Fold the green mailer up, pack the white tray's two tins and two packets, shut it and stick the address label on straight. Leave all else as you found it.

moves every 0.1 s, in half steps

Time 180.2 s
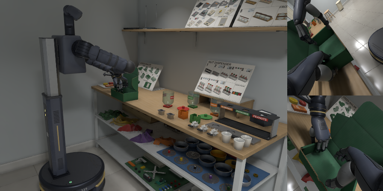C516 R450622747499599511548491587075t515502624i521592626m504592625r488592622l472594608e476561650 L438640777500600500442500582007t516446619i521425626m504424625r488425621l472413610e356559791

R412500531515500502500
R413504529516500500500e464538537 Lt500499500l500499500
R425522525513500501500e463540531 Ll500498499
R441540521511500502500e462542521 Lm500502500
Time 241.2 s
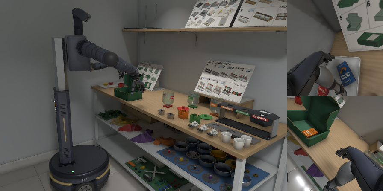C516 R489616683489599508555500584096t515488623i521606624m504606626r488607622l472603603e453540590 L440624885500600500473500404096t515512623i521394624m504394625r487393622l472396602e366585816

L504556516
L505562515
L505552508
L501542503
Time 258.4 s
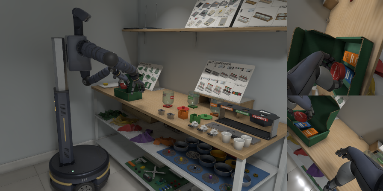C516 R489616683489599508555500584096t515488623i521606624m504606626r488607622l472603603e453540590 L460620750493590542401500484051t515486624i521420625m503421625r488427622l473425609e375609758

L568504499e569478532
L543504502e542484523
Le516494512
hold
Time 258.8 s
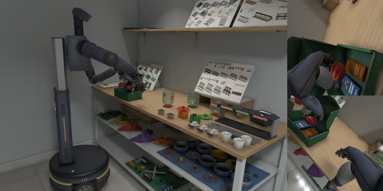C516 R490616683489599508555500584096t515488623i521606624m504606626r488607622l472603603e453540590 L471621750493591542401500484051t515486624i521420625m503421625r488427622l473425609e385606763

L498498499
hold
L502514501
L503540499
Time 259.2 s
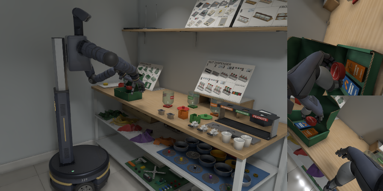C516 R489616683489599508555500584096t515488623i521606624m504606626r488607622l472603603e453540590 L471622750493591542401500484051t515486624i521420625m503421625r488427622l473425609e385606763

L502554497
L501552498
L500544500
L500536500
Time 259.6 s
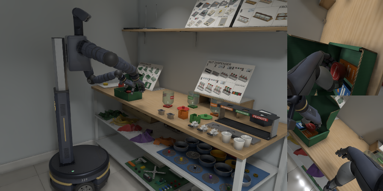C516 R489616683489599508555500584096t515488623i521606624m504606626r488607622l472603603e453540590 L471633749493591542401500484051t515486624i521420625m503421625r488427622l473425609e381607762

L500528500
L500520500
L500512500t500491499i500506499m500503499
L497506501t500499500i500501500m500501500
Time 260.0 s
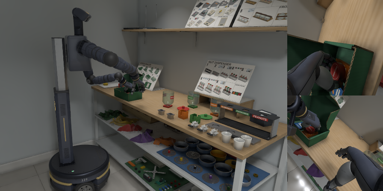C516 R489616683489599508555500584096t515488623i521606624m504606626r488607622l472603603e453540590 L471638749493591542401500484051t515486624i521420625m503421625r488427622l473425609e380608762

Lt500502500i500498500m500498500r500498500l500498500
L500500500t500503500i500497500m500497500r500497500l500497500
Lt500503500i500496500m500496500r500495500l500495500
Lt500507500i500493500m500493500r500489500l500489500
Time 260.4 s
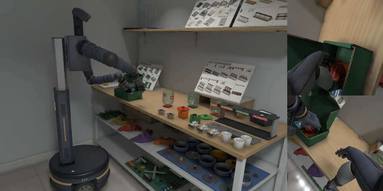C516 R489616683489599508555500584096t515488623i521606624m504606626r488607622l472603603e453540590 L471638750493591542401500484057t515489624i521416625m503418625r488424622l473421609e380608762

Lt500506500r500488500
Lt500504500
Lt500501500i500501500m501499500
Li500501500
hold
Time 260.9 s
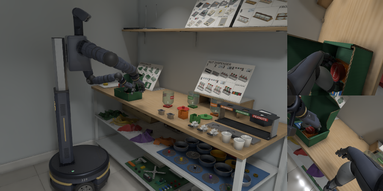C516 R489616683489599508555500584096t515488623i521606624m504606626r488607622l472603603e453540590 L471638750493591542401500484068t515495624i521412625m504412625r488412622l473411609e380608762

Ll500499500
hold
Ll500499500
Ll500499500
L500476500
L497434501
L481414500e512494507
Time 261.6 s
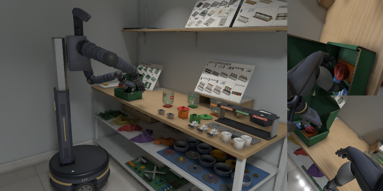C516 R489616683489599508555500584096t515488623i521606624m504606626r488607622l472603603e453540590 L471631750494591542401500484068t515495624i521412625m504412625r488412622l473410609e381608762

L454424503
L427450510
L408476517
L405492529499498502500
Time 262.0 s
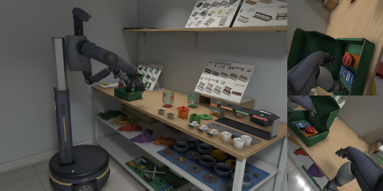C516 R489616683489599508555500584096t515488623i521606624m504606626r488607622l472603603e453540590 L457619751494591541401501485068t515495624i521412625m504412625r488412622l473410609e374609766

L413496548499496502500
L421498565499494502500t500502500i500498500m500498500r500497500l500498499
L428498573497494501500
L438494580498494499500e427484563
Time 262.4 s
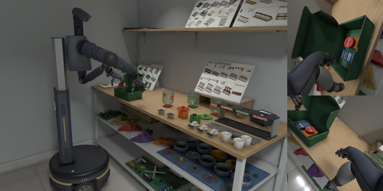C516 R489616683489599508555500584096t515488623i521606624m504606626r488607622l472603603e453540590 L439619764493592539402500481070t515496624i521411625m504411625r488410622l473411609e355609776

L448488587498494499500m500499500
L459484592497494501500
L468480593497494501500
L480482572
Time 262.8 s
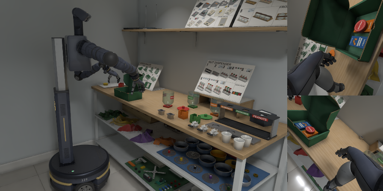C516 R489616683489599508555500584096t515488623i521606624m504606626r488607622l472603603e453540590 L429615784492592537403500477071t515496624i521410625m504410625r488409622l473411609e342603790

L491490534500498500500
hold
hold
hold
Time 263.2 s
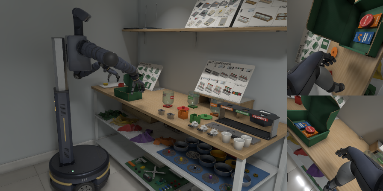C516 R489616683489599508555500584096t515488623i521606624m504606626r488607622l472603603e453540590 L428614788491592537403500476071t515496624i521410625m504410625r488409622l473411609e341602792

L499502502
L501504510502500501500
L503506525502498504500
L507510544501498505500e501500503
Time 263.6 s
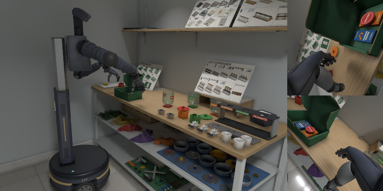C516 R489616683489599508555500584096t515488623i521606624m504606626r488607622l472603603e453540590 L428615791490592538403499476071t515496624i521410625m504410625r488409622l473411609e341601793

L506514560502498508500e499500497
L503516576501496510500e497498501
L500516593501494510500e498498503
L493518608501494510500e497498505
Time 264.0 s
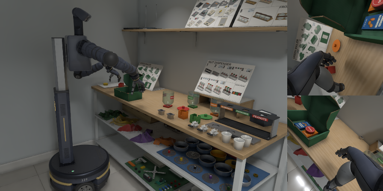C516 R489616683489599508555500584096t515488623i521606624m504606626r488607622l472603603e453540590 L429618808482591538404493473071t515496624i521410625m504410625r488409622l473411609e341601793

L485516619498494508500e495498504
L475514627495492504500e493496503
L464512630495490501500e493496503
L453508628494490499500e493496503
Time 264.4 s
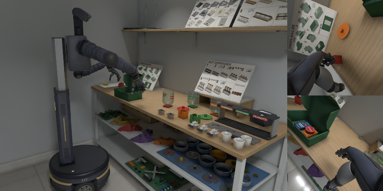C516 R489616683489599508555500584096t515488623i521606624m504606626r488607622l472603603e453540590 L423622835476591533406487467071t515496624i521410625m504410625r488409622l473411609e340600795

L445506623493490496500e493498503
L437504616495488492500e493498503
L433502607495488490500e492498502
L432500594496490488500e493496500
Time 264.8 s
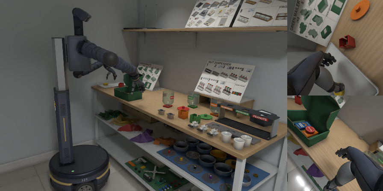C516 R489616683489599508555500584096t515488623i521606624m504606626r488607622l472603603e453540590 L410623861478594526409490460071t515496624i521410625m504410625r488409622l473411609e338599796

L434500579498490487500e493498500
L440500564498490487500e494500499
L449498551499492490500e496500500
L461498537500494493500e497498501
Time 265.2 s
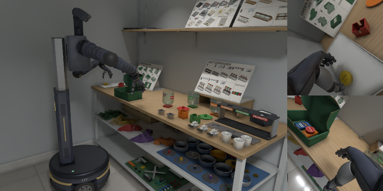C516 R489616683489599508555500584096t515488623i521606624m504606626r488607622l472603603e453540590 L397623876486596523411498454071t515496624i521410625m504410625r488409622l473411609e337599796

L474500524500494496500e498500499
L488500512
hold
L500498500
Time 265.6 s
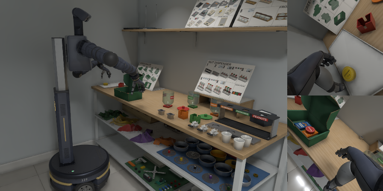C516 R489616683489599508555500584096t515488623i521606624m504606626r488607622l472603603e453540590 L394623879487597522412500452071t515496624i521410625m504410625r488409622l473411609e337599796

hold
hold
L497530505
L494560510
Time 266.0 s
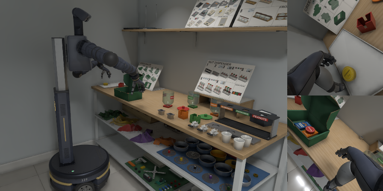C516 R489616683489599508555500584096t515488623i521606624m504606626r488607622l472603603e453540590 L393625880487597522412500452072t515496624i521410625m504410625r488409622l473411609e337599796

L495566509
L497556505
L499546502
L500536500
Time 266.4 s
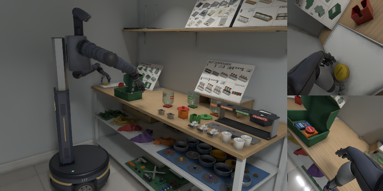C516 R489616683489599508555500584096t515488623i521606624m504606626r488607622l472603603e453540590 L393638881487597522412499452072t515496624i521410625m504410625r488409622l473411609e338600793

L500526500
L500520500
L500512500501500498500
hold
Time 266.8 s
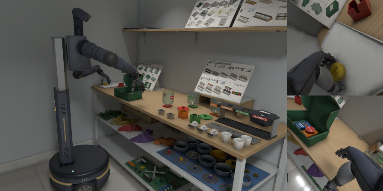C516 R489616683489599508555500584096t515488623i521606624m504606626r488607622l472603603e453540590 L393643881488597522412500452072t515496624i521410625m504410625r488409622l473411609e338601792

hold
Lt500496500i500504500m500504500r500503500l499502500
Lt500488500i500512500m500512500r500511500l499510500
Li500512500m500512500
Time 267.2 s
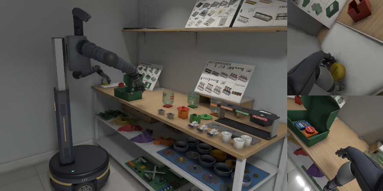C516 R489616683489599508555500584096t515488623i521606624m504606626r488607622l472603603e453540590 L393642881488597523412500452063t515492625i521415625m504414625r488413622l473416611e338601792

Lt500499500i500501500m499500500l499502499
Lt500495500i500502500m500499500r500505500l499500499
Lt501488499i500505500m500501500
Lt501482498i500509499m500505499
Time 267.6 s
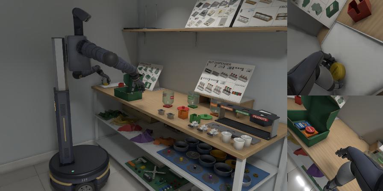C516 R489616683489599508555500584096t515488623i521606624m504606626r488607622l472603603e453540590 L393642881488597523412500452053t515486625i521418626m504418625r488422622l472420609e338601792

Lt501485498i500510499
Lt501484498i500513499m500506499r500503500l500503500
Lm500506499
hold
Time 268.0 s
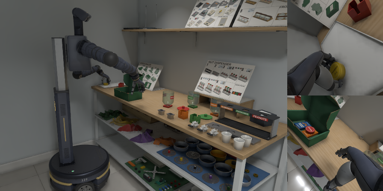C516 R489616683489599508555500584096t515488623i521606624m504606626r488607622l472603603e453540590 L393642881488597523412500452051t515485624i521419626m504420625r488425622l472423609e338601792

L500492500
L500454500
L500418496e495492513
L509412473500502500500
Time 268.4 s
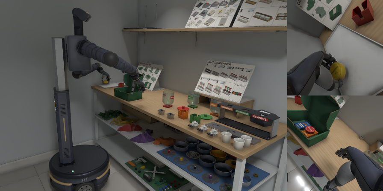C516 R489616683489599507555500584096t515488623i521606624m504606626r488607622l472603603e453540590 L393633881488597523412500452051t515485625i522419626m504420625r488425622l472424609e337600794

L522428448500504500500
L531458425499504502500
L537482410499506502500
L540492405500506500500
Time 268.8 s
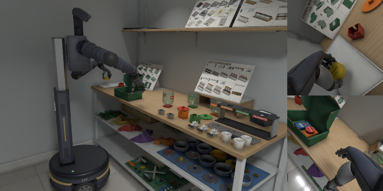C516 R489616683489599507555500584096t515488623i521606624m504606626r488607622l472603603e453540590 L399623866488596524411500455051t515485625i522419626m504420625r488425622l472424609e335602788

L542494404498506499500e507520450
L539496404498506499500e509520450
L539494404500506500500e507516453
L540494405499506502500e508514456
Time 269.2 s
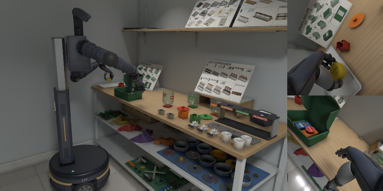C516 R489616683489599507555500584096t515488623i521606624m504606626r488607622l472603603e453540590 L408621844490596524409501459051t515485625i522419626m504420625r488425622l472424609e337607777

L540494405497508501500e512512456
L539494404498508499500e500506469
L538494406500506500500e490502482
L538494406500506500500e492500493
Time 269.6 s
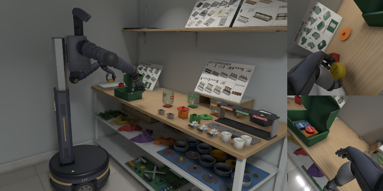C516 R489616683489599508555500584096t515488623i521606624m504606626r488607622l472603603e453540590 L417620823491596525407500464051t515485625i522419626m504420625r488425622l472424609e337608770

L539494404498506499500e499500495
L539494404498508499500e502500501
L534496404500508500500e505500499
L528498403500508500500e510504487
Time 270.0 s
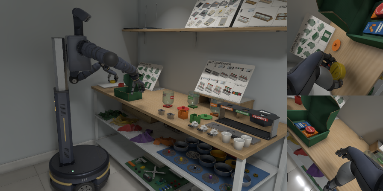C516 R489616683489599508555500584096t515488623i521606624m504606626r488607622l472603603e453540590 L425619802492596525405500469051t515485625i522419626m504420625r488425622l472424609e337608769

L526498399497510501500e510502495
L526500399497510501500e516504496
L526500402500510500500t502483497i498512498m501505499e522504502
L534500404500510500500e538506511
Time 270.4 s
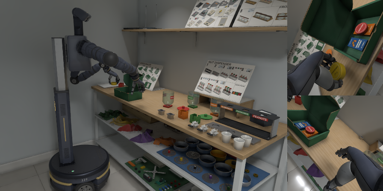C516 R489616683489599508555500584096t515488623i521606624m504606626r488607622l472603603e453540590 L431618779494596526403500476051t515485625i521419626m504420625r488425622l472424609e340609768

L543502409498510499500e554506511
L558502416498510499500e574506516
L568502429497508501500e592500525
L580506464499506502500e595492536
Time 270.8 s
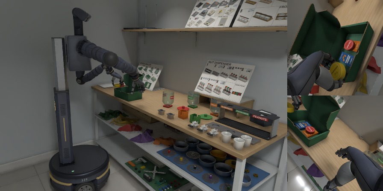C516 R489616683489599508555500584096t515488623i521606624m504606626r488607622l472603603e453540590 L443619761496596526402500483051t515485624i520419625m504420625r488425622l472424609e356610771

L585508502e584486539
L569506525498502499500e557486529
L547504531
L523502521
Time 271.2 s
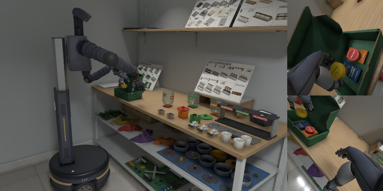C516 R490616683489599508555500584096t515488623i521606624m504606626r488607622l472603603e453540590 L458621764495596526401499484051t515485624i520419625m504420625r488425622l472424609e370607778

hold
hold
hold
L500528500
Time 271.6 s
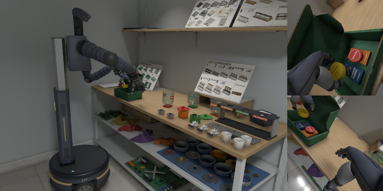C516 R489616683489599508555500584096t515488623i521606624m504606626r488607622l472603603e453540590 L459621764496597526401500484051t515485624i520419625m504420625r488425622l472424609e370607778

L498554499
L498556499
L498548499t500483498i500512499m500505500
L500540500
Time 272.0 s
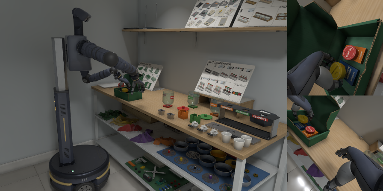C516 R489616683489599508555500584096t515488623i521606624m504606626r488607622l472603603e453540590 L459632764496597526401500484051t515485624i520419625m504420625r488425622l472424609e366608777

L500532500
L500524500
L499516502t501487498i500509499m500504499
L499508502t500496500i500503500m500501500
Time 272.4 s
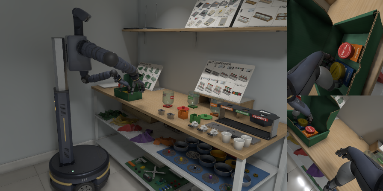C516 R489616683489599508555500584096t515488623i521606624m504606626r488607622l472603603e453540590 L459638764496597526401500484051t515485625i521419625m504420626r488425622l472424609e364608777

Lt500501500i500499500m500499500r500499500l500499500
Lt500502500i500498500m500498500r500497500l500497500
Lt500503500i500497500m500496500r500496500l500496500
Lt500504500i500496500m500496500r500495500l500495500
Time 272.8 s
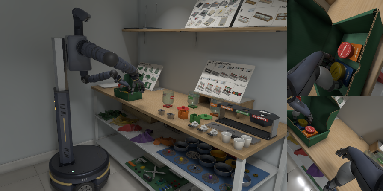C516 R489616683489599508555500584096t515488623i521606624m504606626r488607622l472603603e453540590 L459638764496597526401500484056t515488625i521417626m504418626r488423622l472421609e364608777

Lt500507500i500493500m500494500r500488500l501491500
Li500497500r500490500
hold
hold
